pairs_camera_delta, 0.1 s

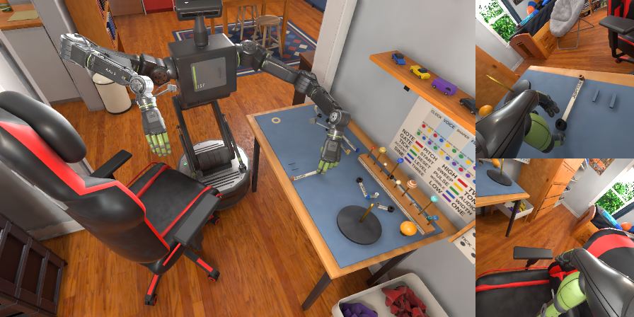R -286 -63 999, 1 67 74, 39 68 -62, 96, tips 15 -12 123, 21 106 124, 4 106 125, -13 107 122, -28 104 102. L 364 36 1131, -5 66 75, 26 -71 65, 36, tips 15 -21 124, 24 -72 125, 7 -72 126, -10 -40 66, -21 -39 59. Base. Camera 1604, -1 -67 -74

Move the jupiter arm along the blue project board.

R: position x=+0 y=+0 z=+0 rotation rx=+0.0 ry=+0.0 rz=+0.0 thumb thumb_x=+0 thumb_y=+0 thumb_z=+0 | L: position x=+0 y=+3 z=+3 grip=+1 index index_x=+0 index_y=+0 index_z=+0 middle middle_x=+0 middle_y=+0 middle_z=+0 ring ring_x=+0 ring_y=+0 ring_z=+0 little little_x=+0 little_y=+0 little_z=+0 | base forward=+0 left=+0 turn_left=+0.0
